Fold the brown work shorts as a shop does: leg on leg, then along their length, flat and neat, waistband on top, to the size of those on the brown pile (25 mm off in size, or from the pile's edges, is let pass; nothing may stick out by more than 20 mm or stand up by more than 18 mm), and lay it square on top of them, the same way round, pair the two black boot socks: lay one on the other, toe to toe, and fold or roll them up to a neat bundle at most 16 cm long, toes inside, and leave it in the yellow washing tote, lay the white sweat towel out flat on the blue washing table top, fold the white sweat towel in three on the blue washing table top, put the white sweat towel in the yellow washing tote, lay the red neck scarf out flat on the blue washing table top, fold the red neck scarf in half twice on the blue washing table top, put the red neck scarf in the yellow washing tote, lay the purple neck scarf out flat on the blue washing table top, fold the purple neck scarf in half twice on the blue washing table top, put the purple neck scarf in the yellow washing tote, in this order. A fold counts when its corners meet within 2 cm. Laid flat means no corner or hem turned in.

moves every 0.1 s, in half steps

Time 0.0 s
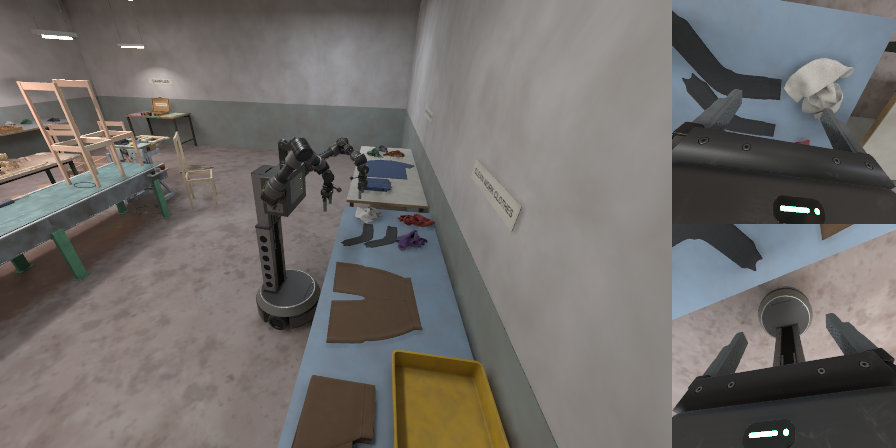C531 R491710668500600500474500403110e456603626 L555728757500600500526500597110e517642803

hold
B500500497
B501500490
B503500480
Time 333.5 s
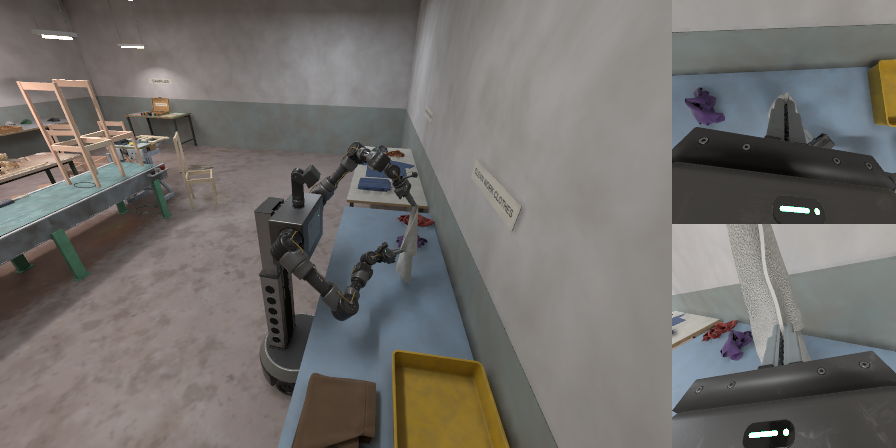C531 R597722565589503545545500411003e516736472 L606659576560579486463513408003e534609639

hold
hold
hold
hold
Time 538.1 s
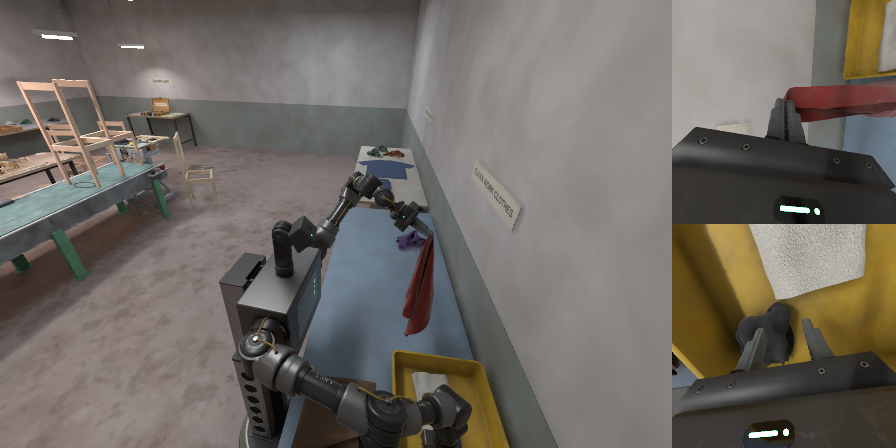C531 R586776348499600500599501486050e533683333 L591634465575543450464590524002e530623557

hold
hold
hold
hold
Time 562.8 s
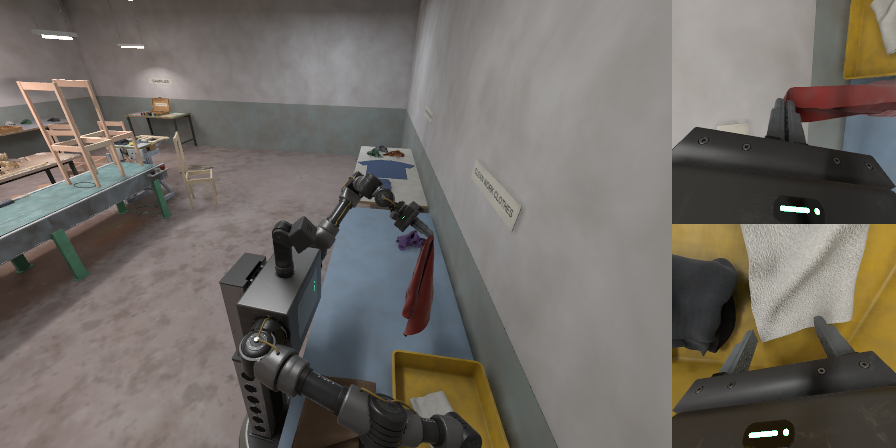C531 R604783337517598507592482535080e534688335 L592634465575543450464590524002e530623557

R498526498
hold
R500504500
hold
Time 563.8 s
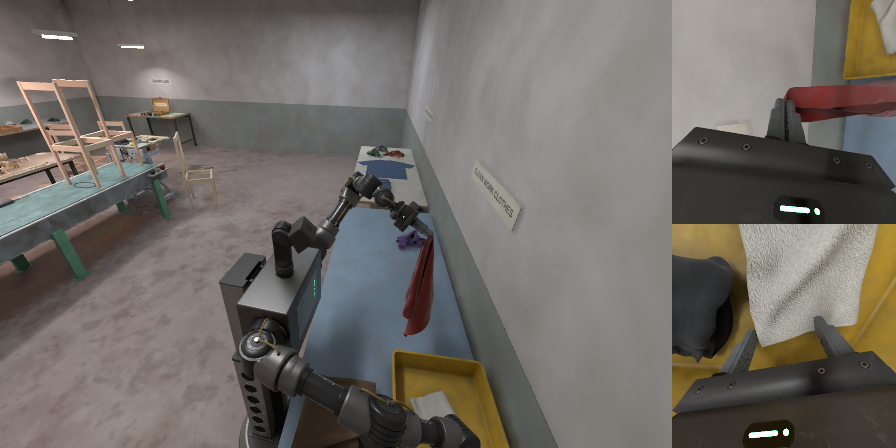C531 R604785337518598507592481535080e534691336 L591634465575543450464590524002e530623557

R511500504
R509500503
R509500503
hold
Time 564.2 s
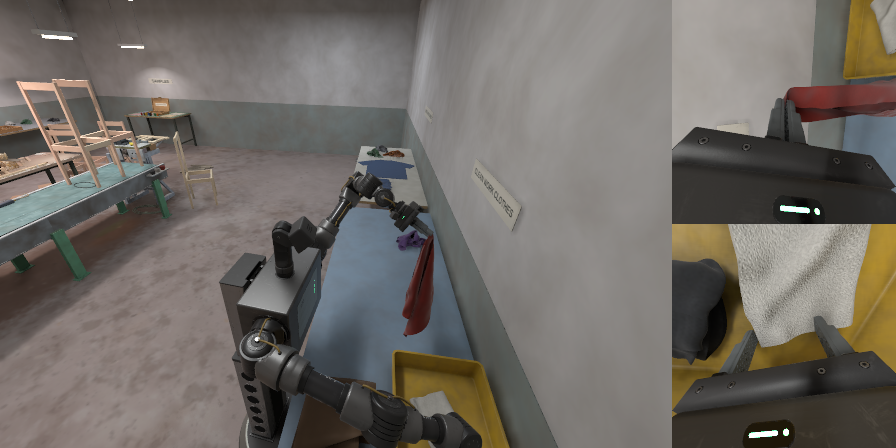C531 R606785338517598507592481535080e535692340 L591634465575543450464590524002e530623557

hold
hold
R498492500
R496484499500500500503
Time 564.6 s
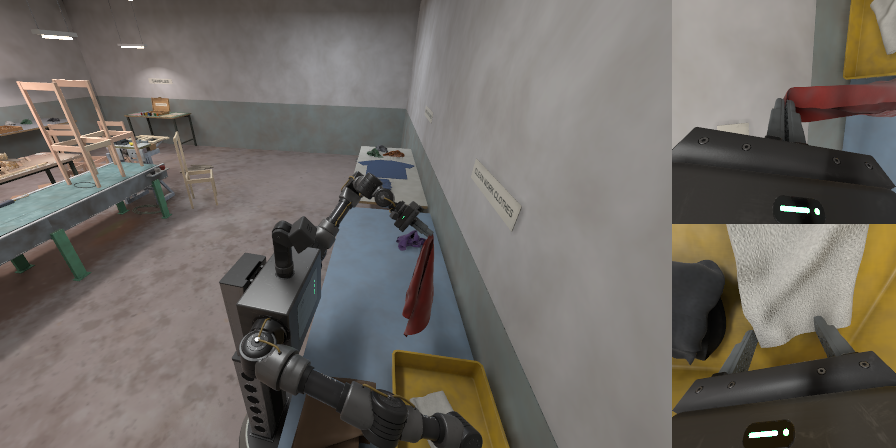C531 R606785338517598507592481535080e536692340 L591634465575543449464590524002e530623557

R495468497500502500500
R494454491502504500513
R497442478502506498500
R498440462502510500505
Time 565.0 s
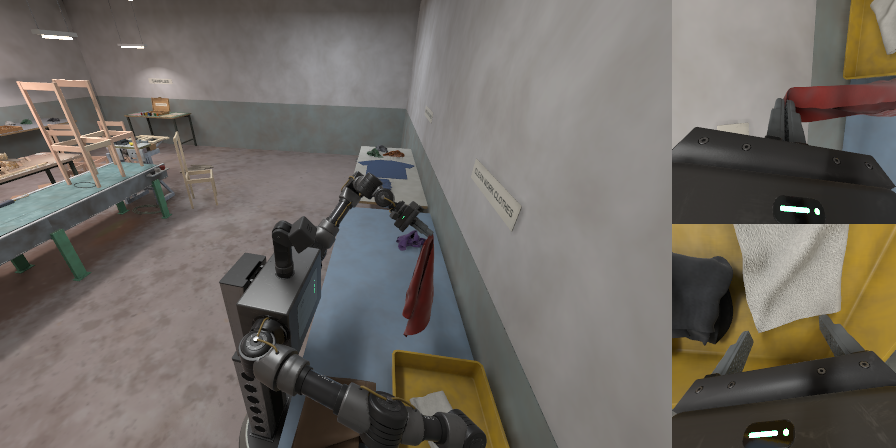C531 R605775335519598507593480532098e534685334 L591634465575543449464590524002e530623557

R501450457504510499500
R504464459502508500500
R505478469502504500500
R505486479500504500500
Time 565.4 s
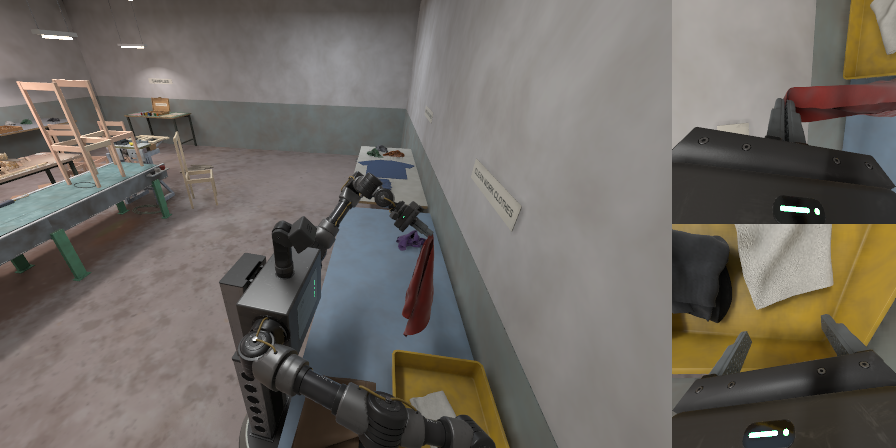C531 R606768327519598508594479526098e533682332 L591634465575543450464590524002e530623557

R501496492500502500500
R500498498500500500503
hold
R500500500
hold
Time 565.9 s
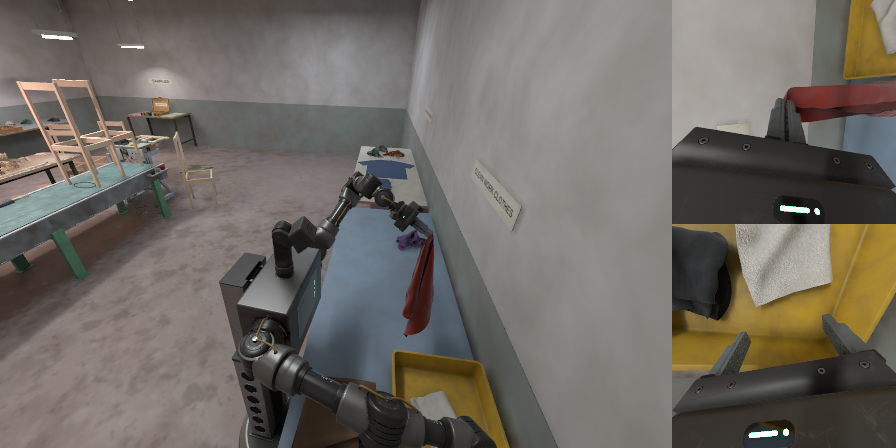C531 R606768326519598508594480526101e533682333 L591634465575543450464590524002e530623557

hold
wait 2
R498496502500502500497
R495490505
R489478510498504500500
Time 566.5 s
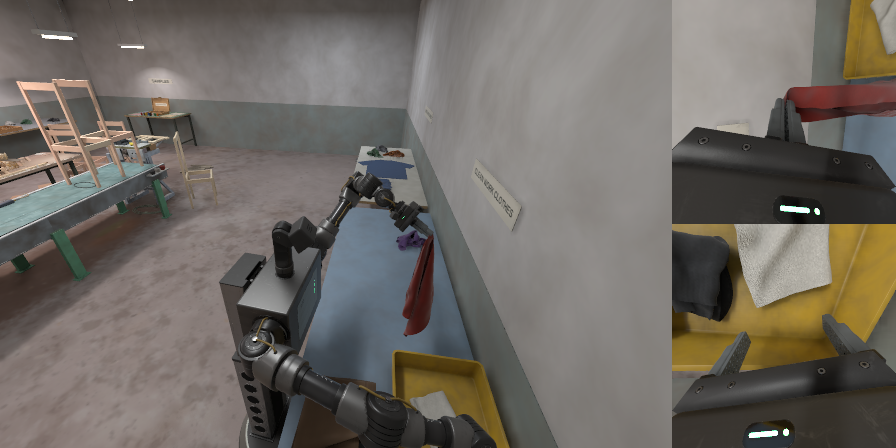C531 R606766327519598507595480525098e532681332 L591634465575543449464590524002e530623557

R484468513496506501490
R477456520496508501500
R467450523496510503492
R456440529494514503500
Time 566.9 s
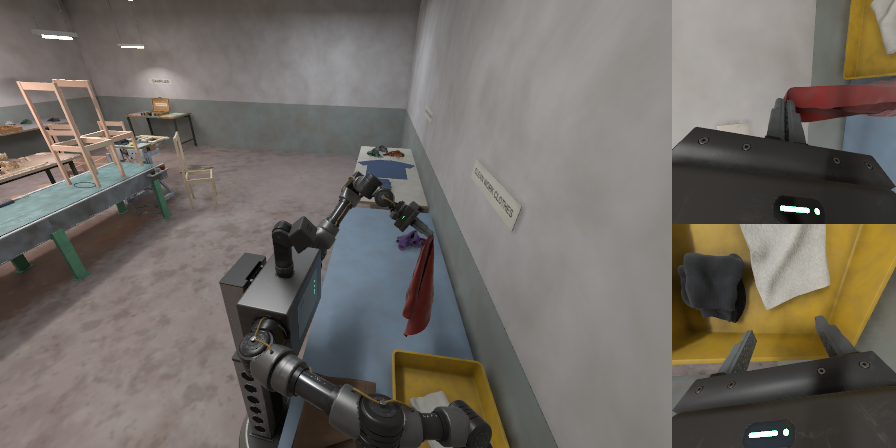C531 R600757331519598503596481519083e528673326 L591634465575543449464590524002e530623557

R446438531494516503496
R434442529496516503500
R423452524500514502500e452458451
R416460521504510499500
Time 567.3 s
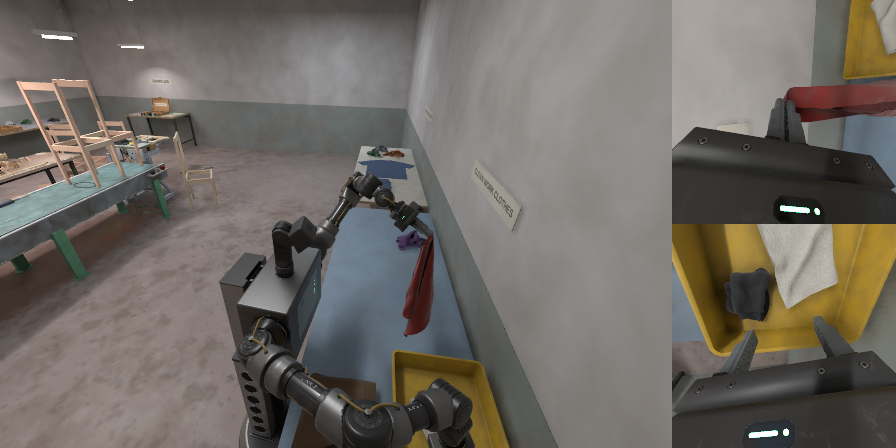C531 R586746337518598499598482509079e520663317 L591634465575543449464590524002e530623557

R412464522508508499496
R410468522508508499500
R410470520508508499500
R410474520508508497500
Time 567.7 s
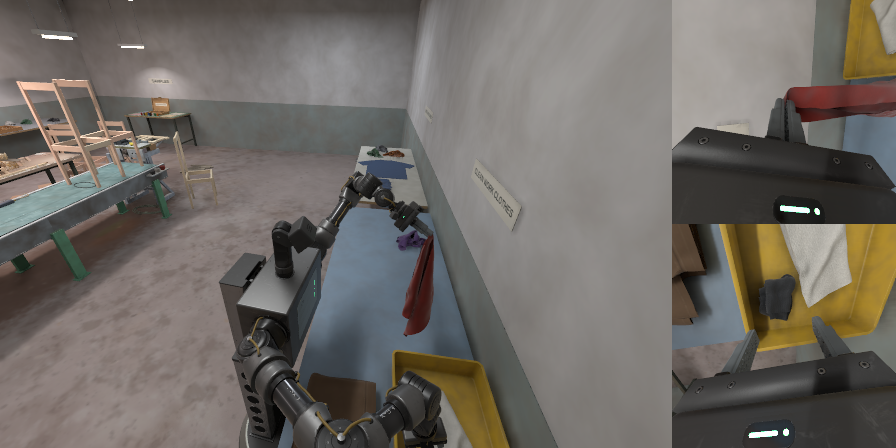C531 R568739342521598502598479503075e507660306 L591634465575543449464590524002e530623557

R408478521508508499497e439480461
R406484519508508499500e440478467
R409488516506506499500
R415492514506506499500
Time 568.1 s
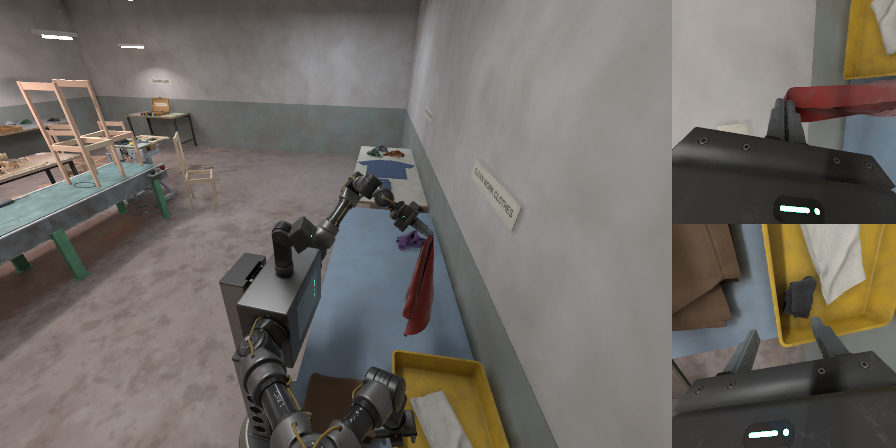C531 R550736345524597505597476497072e495657298 L591634465575543449464590524002e530623557

R427494512506504501500
R441498509504504501500
R455500507504502501500
R470500505
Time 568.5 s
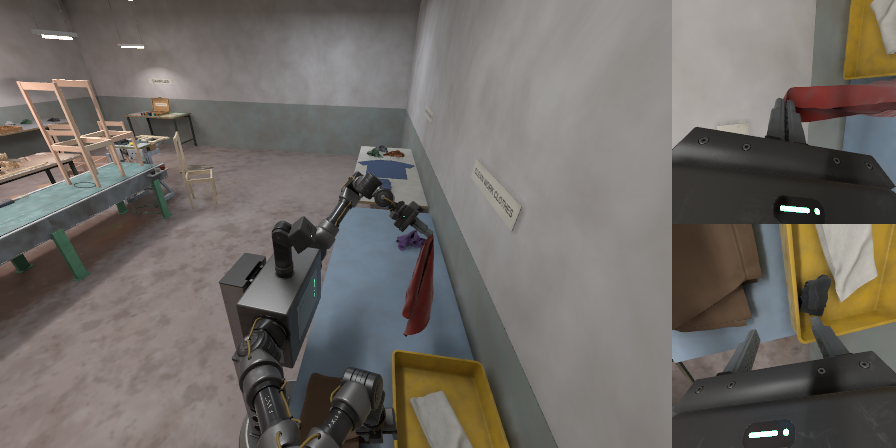C531 R538735347525597507597476494072e487657294 L591634465575543449464590524002e530623557

R482500503502502500500
R492500501
R496500501
hold
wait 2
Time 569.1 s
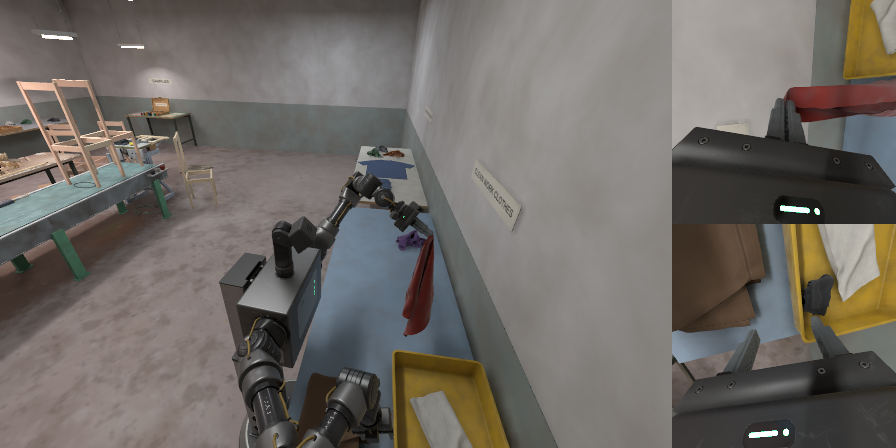C531 R537735347525597508597476493072e486657293 L591634465575543450464590524002e530623557

B499500502
B495500509
B489500520
R499498504 L495498505 B483500531
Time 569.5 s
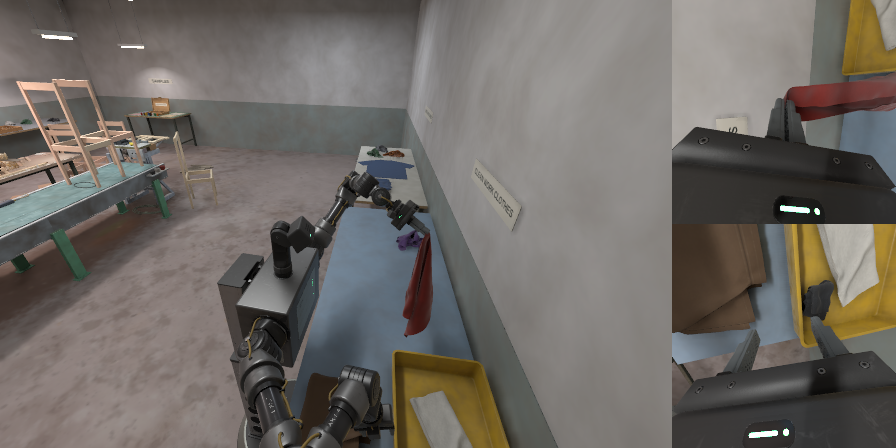C531 R538735351524597509597476497072e487657295 L588635470577543453463590523002e525623559

B477499542
B471499552
L495498505 B467498559
R498498500500498500500 B463498566
